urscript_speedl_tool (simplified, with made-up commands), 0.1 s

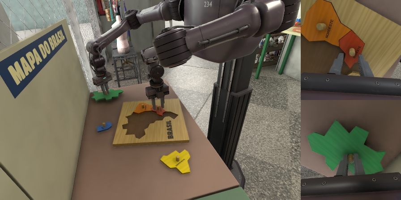R -331 517 936, 0 100 0, -65 0 -76, 13. L -1 515 733, 0 100 -1, 95 0 33, 35. Base. Camera 1382, -5 54 84, 100 9 0

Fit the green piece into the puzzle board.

right: speedl(in_tool([0.179, 0.034, -0.097, 0.00, 0.00, 0.92]), a=5)
right: rq_move(254)
left: speedl(in_tool([-0.173, -0.020, -0.042, 0.00, 0.00, 0.00]), a=5)
left: rq_move(173)
set_base([0.000, 0.000, 0.00])
